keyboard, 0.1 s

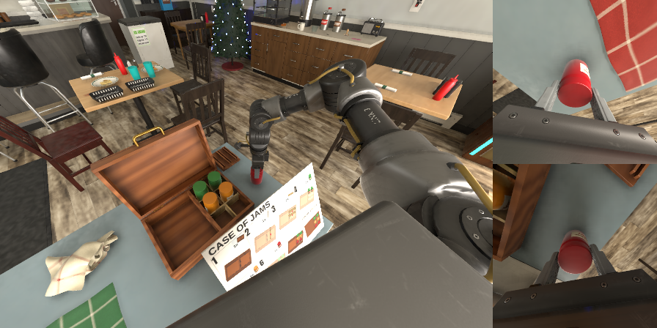R 48 584 475, 0 100 0, 3 0 100, 56. L -852 582 -193, -20 98 0, -4 -1 -100, 57. Base. Head -26 49. Camera 673, 0 75 66, 100 0 0

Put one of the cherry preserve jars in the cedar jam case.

R> a1 r14 s2 x10 L> d1 r14 w2 x10
